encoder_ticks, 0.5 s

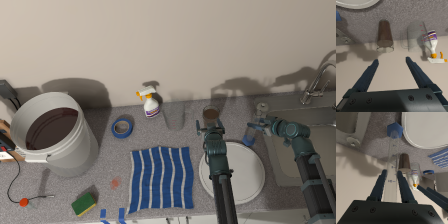R joints 31 83 71 32 -52 -46, 705 -443 1107, 74 5 -67, -7 100 0, 31. L joints -30 111 168 0 -34 1, 809 -272 1132, 72 -41 -56, 50 87 0, 80. Torso joints 778. Camera 329 138 2149, 51 -24 -83, -53 -84 -9
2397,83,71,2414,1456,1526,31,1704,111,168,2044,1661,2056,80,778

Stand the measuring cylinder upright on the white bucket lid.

2430,43,31,2518,1334,1335,22,1704,112,168,2044,1660,2056,80,778
